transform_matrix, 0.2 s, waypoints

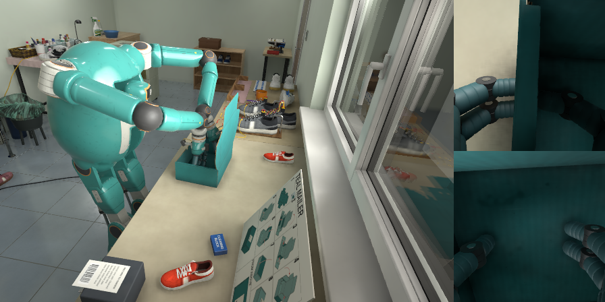R 400 43 779, 0 1 -100, -6 100 1, 72, tips 0 -45 145, 12 44 147, -12 43 146. L 461 218 777, 47 5 -88, 6 -100 -2, 12, tips 0 15 127, 12 -14 129, -12 -14 130. Base. Camera 800 -933 1476, -23 84 -49, 95 30 6
right matrix: -0.998 -0.060 0.000 0.400 -0.060 0.998 0.012 0.043 -0.001 0.012 -1.000 0.779; gripper: 0.072; thumb: 0.000 -0.045 0.145; index: 0.012 0.044 0.147; middle: -0.012 0.043 0.146
left matrix: 0.880 0.057 0.471 0.461 0.039 -0.998 0.047 0.218 0.473 -0.023 -0.881 0.777; gripper: 0.012; thumb: 0.000 0.015 0.127; index: 0.012 -0.014 0.129; middle: -0.012 -0.014 0.130
base: 0.000 0.000 0.000

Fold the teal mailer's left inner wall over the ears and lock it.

right matrix: -0.998 -0.060 -0.004 0.399 -0.060 0.998 0.008 0.042 0.004 0.009 -1.000 0.767; gripper: 0.071; thumb: 0.000 -0.042 0.146; index: 0.012 0.051 0.147; middle: -0.012 0.040 0.146
left matrix: 0.872 0.062 0.485 0.461 0.039 -0.998 0.058 0.221 0.487 -0.032 -0.873 0.765; middle: -0.012 -0.014 0.129
